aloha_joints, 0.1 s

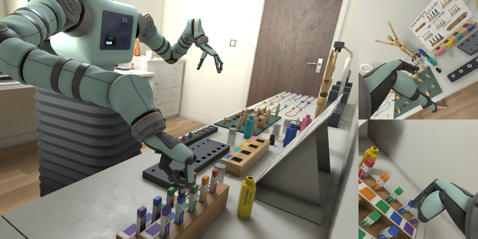R joints 33 68 -36 84 56 -47 54, 573 -454 127, 17 -2 -98, 97 -18 18, 0, tips 18 37 68, 14 40 104, 5 37 62. L joints 7 63 16 143 96 -116 79, 355 333 267, 0 -1 -100, -100 0 0, 81, tips 13 10 103, 18 -89 104, 3 -90 105. Torso joints 271. Base. Camera 722 -863 396, -36 89 -29, 91 40 10
[0.114, 1.091, 0.279, 2.489, 1.684, -2.031, 1.385, 1.00, 0.013, 0.010, 0.103, 0.018, -0.089, 0.104, 0.003, -0.090, 0.105, 0.582, 1.192, -0.621, 1.465, 0.984, -0.824, 0.946, 0.00, 0.018, 0.037, 0.068, 0.014, 0.040, 0.104, 0.005, 0.037, 0.062, 0.271, 0.000, 0.000, 0.000]

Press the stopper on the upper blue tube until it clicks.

[0.122, 1.097, 0.275, 2.487, 1.688, -2.032, 1.391, 1.00, 0.013, 0.010, 0.103, 0.018, -0.089, 0.104, 0.003, -0.090, 0.105, 0.593, 1.193, -0.629, 1.461, 1.008, -0.846, 0.938, 0.00, 0.019, 0.038, 0.068, 0.014, 0.044, 0.105, 0.005, 0.037, 0.063, 0.270, 0.000, 0.000, 0.000]
